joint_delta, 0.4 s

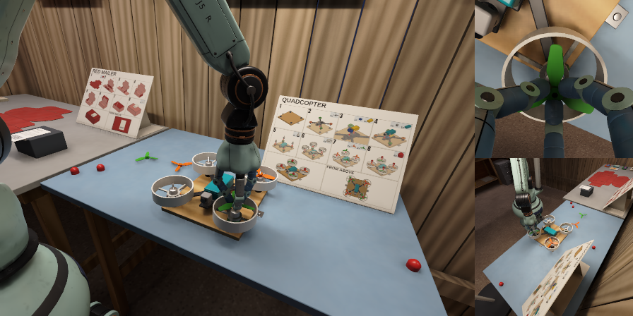R joints 42 16 122 11 34 38, 272 -272 95, 0 -1 -100, 1 -100 1, 10, tips 0 -13 146, 12 7 146, -11 7 146. Torso joints 218. Base. Camera -109 -419 406, 83 33 -45, 40 -92 7

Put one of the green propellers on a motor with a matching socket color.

R498517504506478495490t500508496i490493494m512495494 B500500500
